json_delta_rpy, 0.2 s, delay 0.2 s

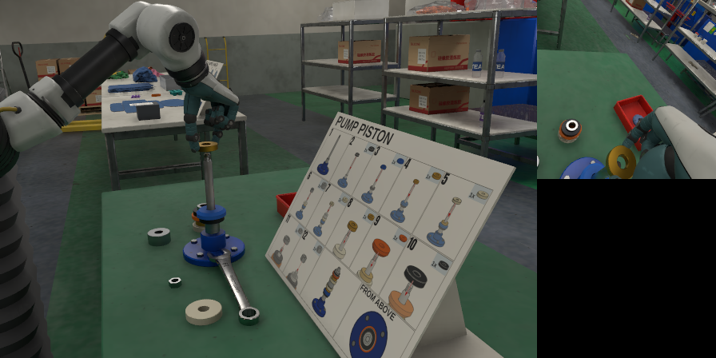R 486 -289 1022, -7 11 -99, 87 49 0, 23, tips 15 19 124, 15 70 125, 6 45 63, -10 43 56, -22 42 51. Base. Camera 241 -1144 1209, 38 88 -29, 91 -40 -4

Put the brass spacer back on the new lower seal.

{"arm": {"position": {"x": -0.1, "y": 0.4, "z": -9.2}, "grip": 0.08}}
